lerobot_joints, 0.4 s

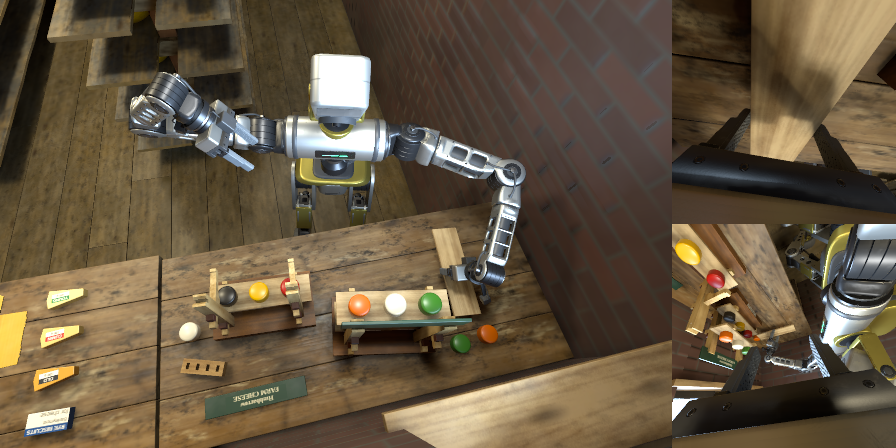R joints 154 71 -94 110 -24 99 155, 225 -207 482, 2 60 -80, -100 -1 -3, 69. L joints 94 71 -110 88 -80 93 -157, 362 428 68, -35 -5 -93, 13 -99 0, 87. Torso joints 406. Base. Camera 713 -15 1119, -43 3 -90, -2 100 4
{"right_j1.pos": 154.1, "right_j2.pos": 71.1, "right_j3.pos": -93.6, "right_j4.pos": 109.9, "right_j5.pos": -23.6, "right_j6.pos": 98.6, "right_j7.pos": 155.1, "right_grip.pos": 63, "left_j1.pos": 94.3, "left_j2.pos": 71.2, "left_j3.pos": -110.1, "left_j4.pos": 88.3, "left_j5.pos": -79.6, "left_j6.pos": 93.0, "left_j7.pos": -157.1, "left_grip.pos": 80, "t1.pos": 406.4, "forward.pos": 0.0, "left.pos": 0.0, "turn_left.pos": 0.0}

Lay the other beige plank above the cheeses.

{"right_j1.pos": 154.1, "right_j2.pos": 71.1, "right_j3.pos": -93.6, "right_j4.pos": 109.9, "right_j5.pos": -23.6, "right_j6.pos": 98.6, "right_j7.pos": 155.1, "right_grip.pos": 63, "left_j1.pos": 109.2, "left_j2.pos": 75.9, "left_j3.pos": -104.2, "left_j4.pos": 97.5, "left_j5.pos": -75.2, "left_j6.pos": 103.4, "left_j7.pos": -150.8, "left_grip.pos": 70, "t1.pos": 406.3, "forward.pos": 0.0, "left.pos": 0.0, "turn_left.pos": 0.0}
